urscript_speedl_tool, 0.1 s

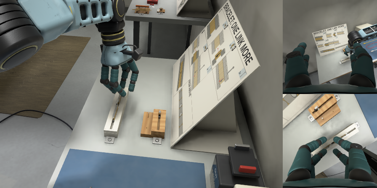R -41 437 610, 15 98 -14, -66 0 -75, 15, tips 19 -15 131, 19 16 132, -19 16 131, -19 -16 131. L -172 135 838, 89 30 -36, -41 15 -90, 112, tips 19 66 131, 19 -66 131, -19 -66 131, -19 66 131. Base. Camera 527, 2 60 80, 100 -3 0

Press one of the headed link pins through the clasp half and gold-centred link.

speedl(in_tool([0.004, -0.005, -0.007, 0.17, 0.18, -0.66]), a=5) # right
rq_move(241) # right
set_thumb([0.000, 0.000, 0.000]) # right
set_index([0.000, -0.019, 0.004]) # right
set_middle([0.000, -0.013, 0.004]) # right
set_ring([0.000, 0.012, 0.000]) # right
speedl(in_tool([0.000, 0.000, 0.000, 0.00, 0.00, 0.00]), a=5) # left
rq_move(0) # left
set_thumb([0.000, 0.000, 0.000]) # left
set_index([0.000, 0.000, 0.000]) # left
set_middle([0.000, 0.000, 0.000]) # left
set_ring([0.000, 0.000, 0.000]) # left
set_base([0.000, 0.000, 0.00])
